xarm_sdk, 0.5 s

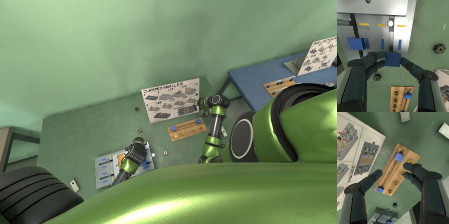R 398 -328 154, 0 0 -100, -82 -58 0, 45, tips 0 -32 146, 12 30 147, -12 30 147. L 263 116 94, 0 0 -100, 100 0 0, 29, tips 0 23 144, 12 -23 146, -12 -23 146. Base. Camera 90 -15 939, 42 -11 -90, -25 -97 0
right.set_servo_cartesian([397.8, -328.4, 153.7, 180.0, 0.1, -54.7])
right.set_gripper_position(303)
right.move_thumb(0.0, -31.7, 145.7)
right.move_index(11.5, 30.3, 146.9)
right.move_middle(-11.5, 30.4, 146.6)
left.set_servo_cartesian([262.9, 116.4, 94.0, -179.7, 0.1, 90.0])
left.set_gripper_position(193)
left.move_thumb(0.0, 22.7, 144.3)
left.move_index(11.5, -23.0, 146.1)
left.move_middle(-11.5, -22.9, 146.3)
base.move(0.0, 0.0, 0.0)

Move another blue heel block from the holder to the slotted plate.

right.set_servo_cartesian([397.8, -329.0, 153.5, 180.0, 0.2, -54.7])
right.set_gripper_position(305)
right.move_thumb(0.0, -32.3, 145.7)
right.move_index(11.5, 30.8, 146.9)
right.move_middle(-11.5, 30.5, 146.5)
left.set_servo_cartesian([254.6, 139.1, 79.3, -179.8, -0.5, 93.1])
left.set_gripper_position(93)
left.move_thumb(0.0, 8.4, 139.7)
left.move_index(11.5, -10.1, 142.2)
left.move_middle(-11.5, -10.0, 142.4)
